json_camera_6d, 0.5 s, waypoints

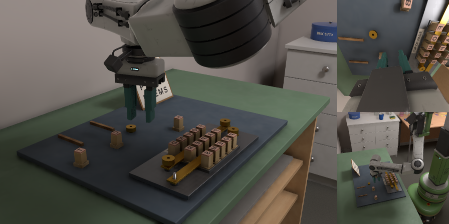R -60 5 811, -1 93 36, 94 13 -31, 33. Base. Camera 385, 0 -93 -36
{"arm": {"position": [-0.060, 0.005, 0.811], "rotation": [0.338, -0.339, 0.878, 0.941, 0.127, -0.313], "gripper": 0.033}, "base": [0.000, 0.000, 0.000]}

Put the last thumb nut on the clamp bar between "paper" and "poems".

{"arm": {"position": [-0.089, 0.007, 0.879], "rotation": [-0.607, -0.288, 0.741, 0.795, -0.216, 0.567], "gripper": 0.033}, "base": [0.000, 0.000, 0.000]}
